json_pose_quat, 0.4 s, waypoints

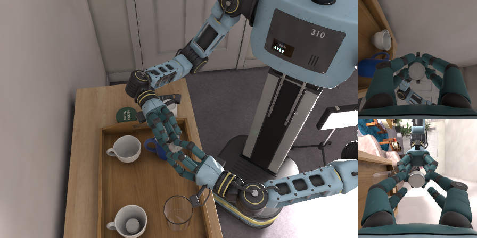R 534 -146 218, 43 90 -6, 9 2 100, 45, tips 19 -31 131, 19 30 131, -19 31 131, -19 -30 131. L 561 -116 215, 2 -100 0, 8 0 100, 11, tips 19 16 128, 19 -12 128, -19 -25 131, -19 24 131. Camera 883 133 873, -50 -37 -78, -59 80 0
{"right": {"position": [0.534, -0.146, 0.218], "rotation": [0.124, 0.186, 0.703, 0.675], "gripper": 0.045, "thumb": [0.019, -0.031, 0.131], "index": [0.019, 0.030, 0.131], "middle": [-0.019, 0.031, 0.131], "ring": [-0.019, -0.030, 0.131]}, "left": {"position": [0.561, -0.116, 0.215], "rotation": [0.706, 0.707, 0.037, -0.020], "gripper": 0.011, "thumb": [0.019, 0.016, 0.128], "index": [0.019, -0.012, 0.128], "middle": [-0.019, -0.025, 0.131], "ring": [-0.019, 0.024, 0.131]}}

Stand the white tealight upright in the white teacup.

{"right": {"position": [0.523, -0.181, 0.216], "rotation": [0.116, 0.182, 0.758, 0.616], "gripper": 0.046, "index": [0.019, 0.031, 0.131]}, "left": {"position": [0.565, -0.111, 0.195], "rotation": [0.625, 0.780, -0.038, 0.018], "thumb": [0.019, 0.016, 0.129], "middle": [-0.019, -0.012, 0.128], "ring": [-0.019, 0.012, 0.128]}}
